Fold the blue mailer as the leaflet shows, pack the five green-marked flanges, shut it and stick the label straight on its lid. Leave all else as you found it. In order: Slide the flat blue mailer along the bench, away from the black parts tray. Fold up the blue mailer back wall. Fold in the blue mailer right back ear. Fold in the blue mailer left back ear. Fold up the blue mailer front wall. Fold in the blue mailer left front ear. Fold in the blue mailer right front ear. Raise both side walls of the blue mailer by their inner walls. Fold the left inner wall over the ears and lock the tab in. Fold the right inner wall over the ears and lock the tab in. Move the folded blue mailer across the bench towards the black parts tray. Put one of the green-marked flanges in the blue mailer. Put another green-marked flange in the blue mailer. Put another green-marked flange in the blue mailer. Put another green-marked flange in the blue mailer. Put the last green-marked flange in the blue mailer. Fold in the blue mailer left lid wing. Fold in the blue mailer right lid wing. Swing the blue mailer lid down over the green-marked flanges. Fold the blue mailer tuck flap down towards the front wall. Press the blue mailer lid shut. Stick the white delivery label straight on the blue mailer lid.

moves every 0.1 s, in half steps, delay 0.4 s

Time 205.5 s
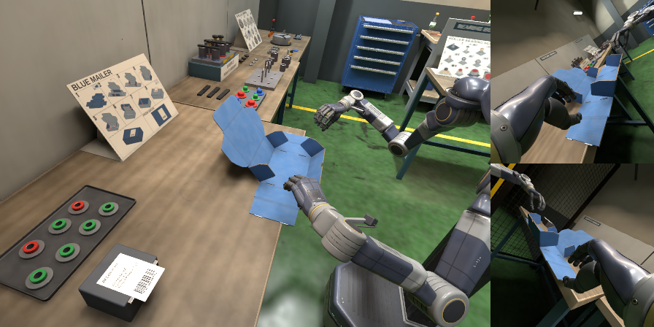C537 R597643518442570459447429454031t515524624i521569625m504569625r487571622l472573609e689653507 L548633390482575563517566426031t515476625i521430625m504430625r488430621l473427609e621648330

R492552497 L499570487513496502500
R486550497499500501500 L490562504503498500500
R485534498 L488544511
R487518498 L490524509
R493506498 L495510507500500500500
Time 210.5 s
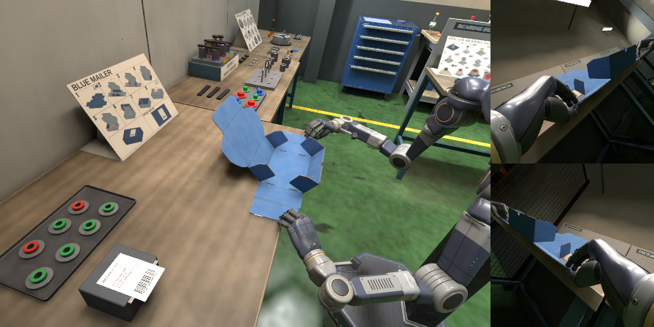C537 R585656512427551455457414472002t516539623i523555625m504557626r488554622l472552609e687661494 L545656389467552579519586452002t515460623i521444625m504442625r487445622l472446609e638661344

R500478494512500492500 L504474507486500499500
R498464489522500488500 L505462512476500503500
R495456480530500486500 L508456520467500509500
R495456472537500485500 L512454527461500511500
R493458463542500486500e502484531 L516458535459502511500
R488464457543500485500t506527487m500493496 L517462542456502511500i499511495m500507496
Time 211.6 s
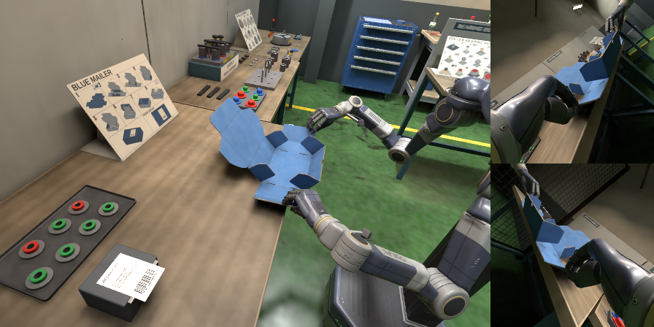C537 R583643507435574481446438443000t513538624i522550623m504554625r488555622l472552609e687657502 L546643394459574553510561422000t513461623i520450623m504446624r487444622l472446609e632657338

R485482446534500487500i500499500r501488494 L522480553464500508500t512470486
R485474446530502491500t512531486 L521472552470500509500i500499500r502513494
R485466446523502492500 L519466553476500509500t514471487i500505497m501504498r502513494
R485464446519502494500t513531486i499493496m500496498r502487494 L520466555481498506500
R485468446517502495500t512532485 L523468555486498505500r500513494
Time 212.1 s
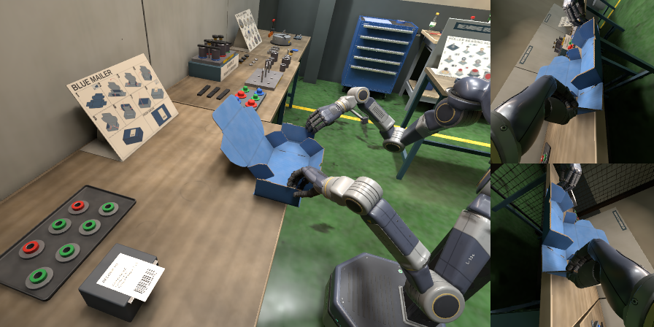C537 R580639496446584512440473425000t511537624i520547622m504554625r487559623l472552609e680649512 L550639406449584521504526404000t510463624i520452622m504446624r487439623l472446609e621650333

R485474443514502495500t513532485i500494497r502487494 L523472558488500505500t515470487i500503499
R484478441512502495500m500494497r501487494 L523478558490500504500t516470487
R484484441507502496500r501487494 L519486553491498502500t517470486r501514494
R482492443506502497500t514532485i499495497e448470488 L515494543494498503500
R482498446503502500500r502487494 L510498529499498501500t518470486r501514494
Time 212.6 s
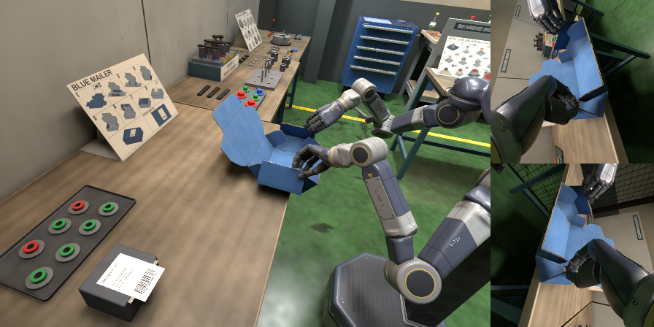C537 R575631484453582533439496421000t512536624i519547622m505555626r487562623l472552609e664637519 L554631418443582500503503400000t509463624i521454621m504445625r488436623l472446609e603637337

R485500451 L505502514m500505497r500513494
R490502468t516531485r502487494 Lt519470486i499503498
R498500491496502501500 L501504501r501512495
R506498516490502504500 L498504491509498498500r501511496
R513496534486502505500 L495502477514498495500t518470486r501509497e521520473
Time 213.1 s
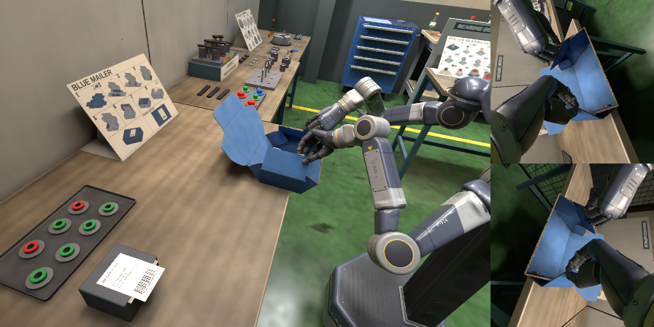C537 R571627469455580540439506421000t511536624i520547622m505556626r487563623l472552609e649627517 L558626429440580493502493400000t510463624i521454621m504445625r488435622l472446609e594628347

R516496547483502505500t516530486i500493497r501488495 L490500463520498492500
R518498554480502505500 L485500451526498490500m500508496
R519502559477502508500 L484504444529498490500
R520506557474502507500 L482510443530498488500
R519510556474502507500t517530485 L484514444529498487500i500506497r501508497
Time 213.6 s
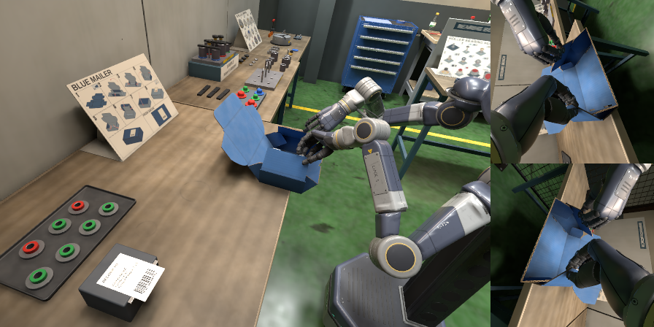C537 R572626470453581535439500420000t512537624i520548622m505557626r487564622l472552609e653631518 L557626426441581498502500400000t512463624i520452622m504443625r487435621l472446609e597632342

R518512552476502506500 L485518448527498488500
R515512543480502505500 L489516459523498492500
R512510530484502504500e533520491 L493512471516498494500
R508506514 L499506484509498495500i499507496r501505499
R504504504496502501500 L502502493
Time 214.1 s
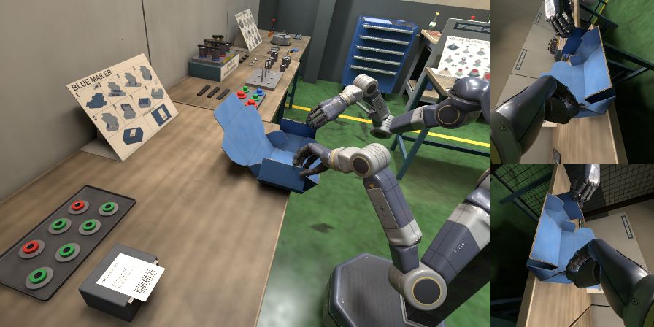C537 R576626484448583520440481422000t513537624i520548622m505556626r486563621l472552609e666640518 L552628414448584518503522403000t514462624i520451622m504443625r487437620l472446609e610642335

R501502499497502500500
L503500503501500499500
Ri499492496r502492496 L503500503
hold
R503502497 L504500504
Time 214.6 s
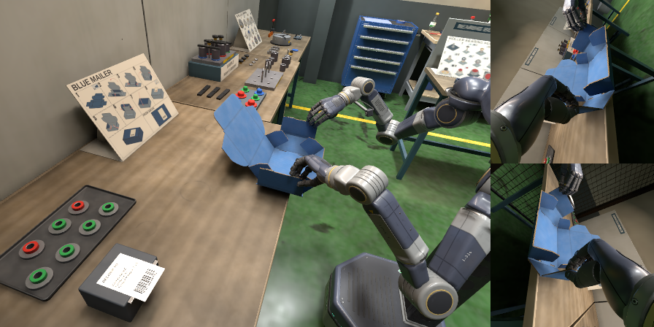C537 R578628491445583511441471425000t515537624i520548623m505556626r487561621l472552609e674644516 L550630407451583527505534406000t515462624i520451622m504444625r487438619l472446609e618648334

R508502500 L505500509 B501500503
R513502505499504499500r501493497 L507502513501502499500 B502500506
R515502508499506499500 L508502517501504499500 B502500509
R519502512497506500500 L508502523500504497500 B502499511
R525500515497506500500 L510500526500506497500 B503499514
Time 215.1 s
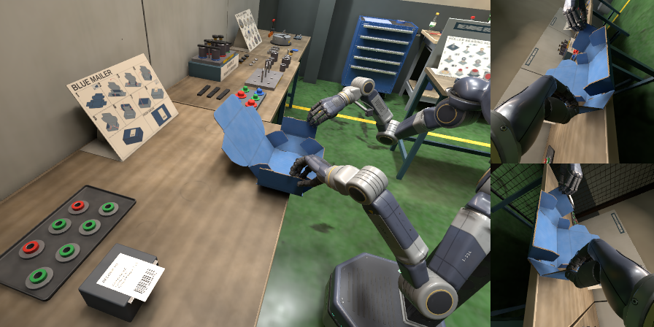C537 R578628491446583511440471425000t515537624i519548623m505556626r488561620l472552609e674644516 L550630407451583528505534406000t515462624i520451621m504444624r487438619l472446609e618648334

R529500520499508499500 L512500530501506499500 B504499516
R530502521499508499500 L511500533501506499500e490494504 B505500518
R532502523500508500500 L511500536501508499500 B505500520
R533502524499510501500i501491495r500494498 L511502539501508499500t515472486i500509496 B505499521
R537502526497510500500 L511502539501508499500 B505499522
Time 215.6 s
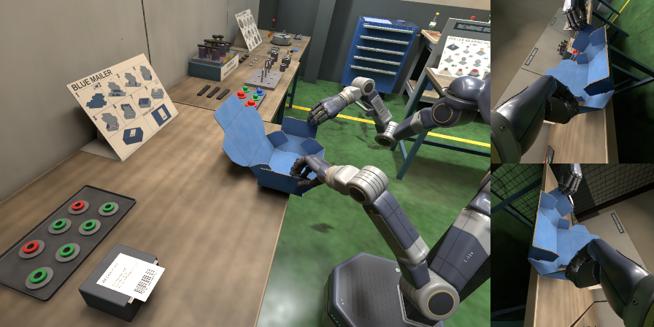C537 R578628491446583511440471425000t515537624i519548623m505556626r488562620l472552609e672646515 L551630407451583528505534406000t515462624i520451621m504444624r487438619l472446609e618648333

R537502528499510499500 L514500542501508499500 B505499522
R537502526499510499500 L513500540501508499500 B506499523
R537502526499510499500 L514500539501508499500 B506499523
R536502527499510499500 L513502537501508499500 B505499522
R534502525497510500500 L513502537501508499500 B504500520
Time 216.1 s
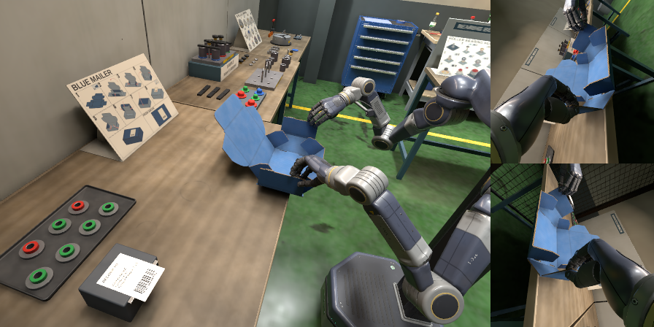C537 R578628491445583511441471425000t515537624i521548622m505556626r487562620l472552609e669649513 L550630407451583528505535406000t515462624i521452622m504444624r487438619l472446609e618646331

R533502521497510500500 L511500536500508500500 B505500519
R530500518499510499500 L510500532500506500500 B505499518
R525502518499508499500e521504497 L509502527500506497500 B504499516
R523502517497506500500 L509500524500504497500i498510495r501503500 B503500514
R519502512497506500500 L508500520501504499500 B502500511
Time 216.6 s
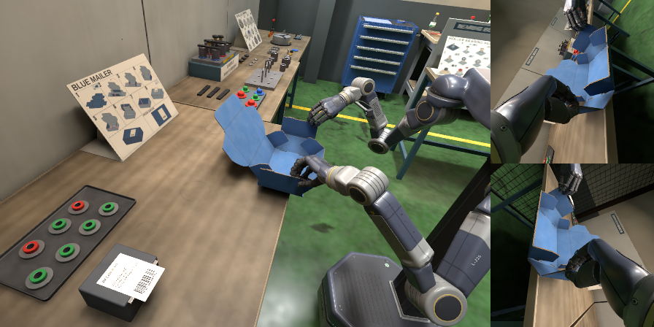C537 R578628491445583511441471425000t515537624i521548622m505556626r487562620l472552609e665652510 L551630407451583528505535406000t515462624i522452622m504444624r487438619l472446609e618645329

R514502506 L507500513 B502499508
R508502503499504499500 L505500509i500509496r500504499 B501499506
R504502502 L504500507
hold
hold
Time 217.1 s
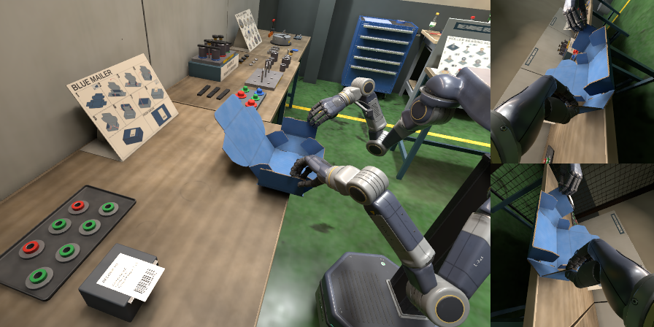C537 R578628490445583511441471425000t515537624i521548622m505556626r487562620l472552609e663654507 L551630407451583528505534406000t515462624i519451622m504444624r488438620l472446609e618644328

Rt512527489r501495498 Lt512474489m500506497
Rt507513496i499496498m500497499r500498499 Lt506488496i500504498m500503499r500502500
Rt500499500i500501500m500501500r500501500 Lt500501500i500499500m500499500r500499500
Rt500498500i500502500m500502500r500502500l500502500 Lt501501500i500498500m500498500r500498500l500498500
R503500497t501497500i501503500m500503500r500503500l500504500 Lt501502500i500496501m500497500r500497500l500496500
Rt501497500i500504501m500504500r500504500l500505500 L501500499500500500500t502503499i500496500m500496500r500496500l500495500
Rt501492500i500512502m500509500r500510501l500513500 Lt502510500i500488502m500490501r500490501l501491500
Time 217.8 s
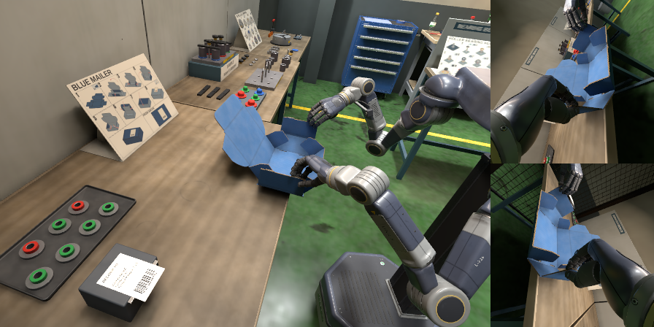C537 R578628490446583511441471425001t515537624i521548622m505556626r487562620l472552609e662654507 L551630407451583528506535406000t514463624i519451622m504444624r487438620l472446609e618644328

Rt501486499i500517502m500512499r500512501l500515500 Lt501518499i500481502m500487500r500487502l500482500
Rt501490500i500515502l500511500 Lt500523500i501476503m500477500r500481502l500476500
Rt500495500i500509501r500503500l500509500 Lt500525500i501469502m500474501r500474501l499475499
Ri500504501m499502500r500498500 Lt500519500m500480500r500483500l500482498
Rt500501500i500502500r500496500 Lt500511500i501486499m500489500r500488499l501491498
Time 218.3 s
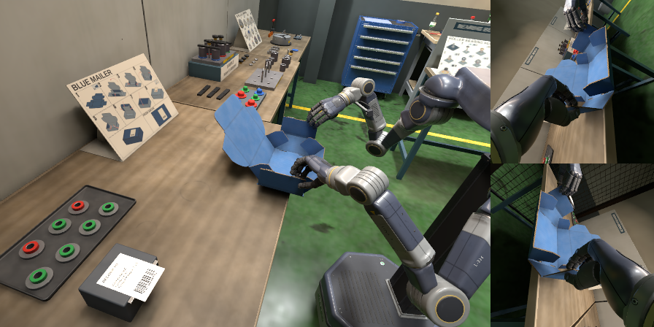C537 R578628490446584511440471425012t515531624i521555623m505562626r487568621l472559610e662654507 L551631407452583528506535406012t515468624i519445623m504438625r487432620l472440609e618644328

Lr500498499l501496499
Ri500501500 Lr500501499l500497499
Ll500497499
hold
hold
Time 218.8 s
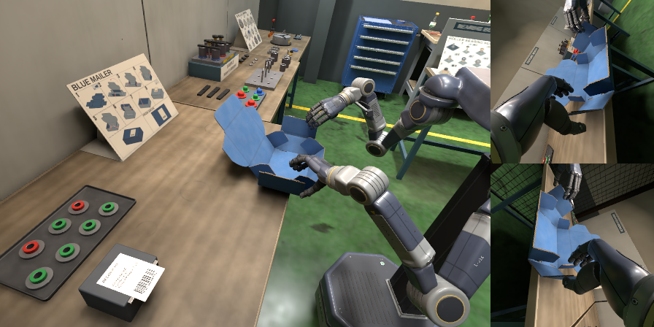C537 R578628490446583511440471425035t515521624i521570625m504572625r487574621l472573610e662654507 L551630407452583528506535406077t515500624i521407626m504407625r487404622l472408608e618644328

R507496502 L504496496
R514490503 L507492490
R527480508 L512486481
R541470512 L520480471
R542466513496498496500 L526474463501498499500
R532464511491496490500 L531474457503494497500
R507468507481492482500 L530484459507486493500
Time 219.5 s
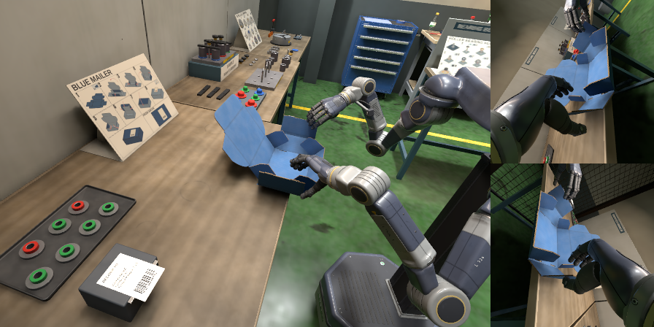C537 R579627491446584511440471425035t515522624i521571625m504572625r487572621l472574610e663654507 L551630406452583528506535406080t515501624i521406625m504406625r487405621l472404607e618644327

R477474505473486473500 L523498463512478486500
R456478502469484466500 L514512465516468482500
R445482502470482465500 L507524469519462480500
R429486497481476471500 L505528470519460480500
R414488489494468479500e411424522 L505528470519458480500
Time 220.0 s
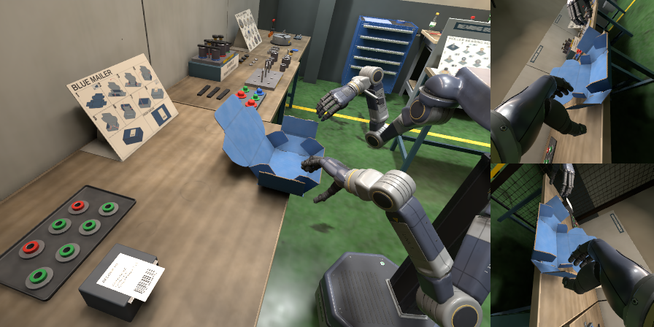C537 R587619493452588503441470426035t515522624i521571625m504572625r487572621l472574610e662647516 L558624396452583528512537408080t515501624i521406625m504406625r487405621l472404607e623646324

R400492483509462486500 L504528475521460481500
R392496480520458492500 L499528479521462481500
R399512482521462497500 L489526497515470484500
R417532487517470498500 L477524516509478489500
R445542494511482500500 L473518530506488495500
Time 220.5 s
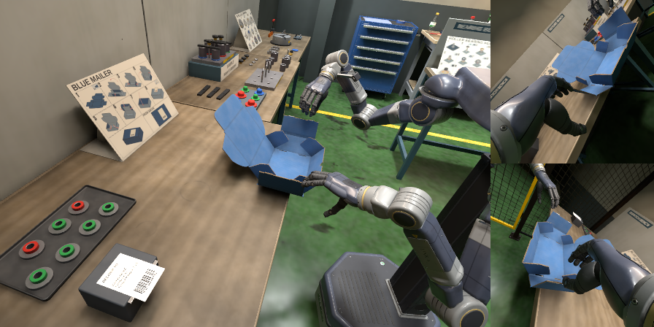C537 R571614492482596477449471419035t515522624i521571625m504572625r487572621l472574610e642629526 L560630388458587527549547427080t515501624i521406625m504406625r487405621l472404607e637656329

R473540500504492502500 L476510530501496499500
R493528504501498501500 L486504521
hold
R501500499
hold
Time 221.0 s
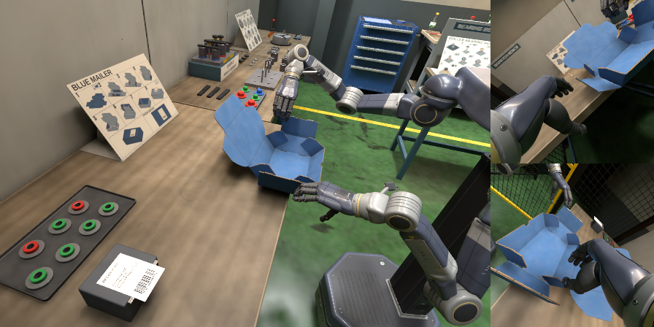C537 R547620488493599487475486404034t515522624i521571625m504572625r487572621l472574610e618612520 L556637389463588529571547448080t515501624i521406625m504406625r487405621l472404607e641660336

hold
hold
R503508500t500505500i500495500m500495500r500496500l500495500
R503518500
R503532497500498500500i500495500m500495500r500496500e507512502
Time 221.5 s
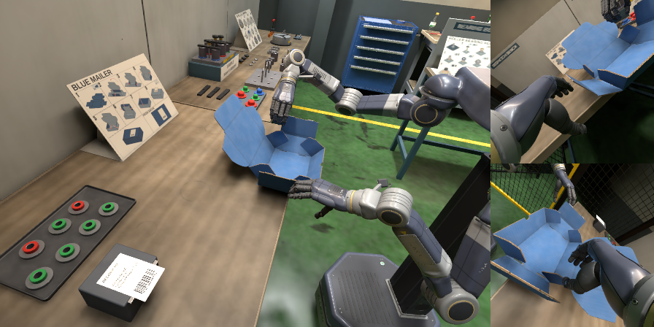C537 R545623489493599487476486404034t515522624i521571625m504572625r487572621l472574610e618613519 L554638392462588528571547448080t515501624i521406625m504406625r487405621l472404607e639659336

R503542497t500501500i500499500m500499500r500496500l500497500
R501544499500498500500t500506498i500497499m500498499
R501542499t500502500i500499500m500498500
R503534497t500504500i500497500
R503524497501498501500t501508498i500495499m500498499
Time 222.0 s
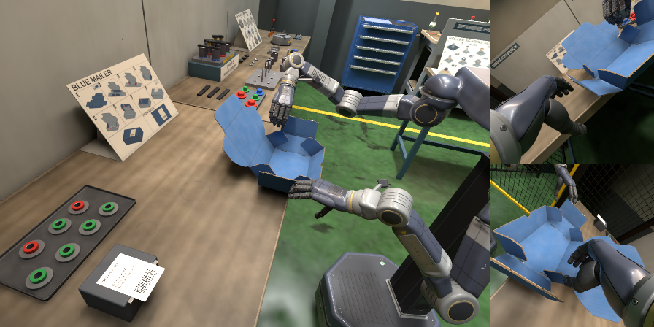C537 R545627489493599487477486404025t515527624i521567625m504567625r487569621l472569610e619615519 L554638392462588528571547448080t515501624i521406625m504406625r487405621l472404607e639660336

Rt500498500i500501500m501500500
R501502499t499497501i500502500m500501500
Ri500503501m500501501
hold
hold
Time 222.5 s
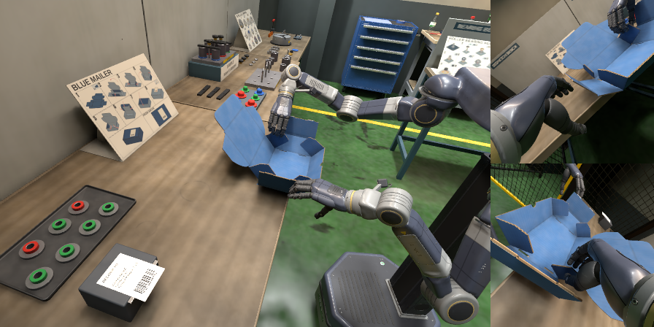C537 R545638489493599487478486403016t516532623i521563625m504564625r487566621l472567610e621620518 L554638392462588528571547448080t515501624i521406625m504406625r487405621l472404607e639660336

hold
R503498497
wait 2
Rt500505500i500495500m500496500r500497500l501495500
Rt500506500m500495500r500496500l501494500
Ri500494500m500495500r500496500l500494500
Rt500505500i500494500m500495500r500496500l500494500
Rt500505500i500494500m500495500r500496500l500494500
Rt500505500i500494500m500494500r500496500l500494500
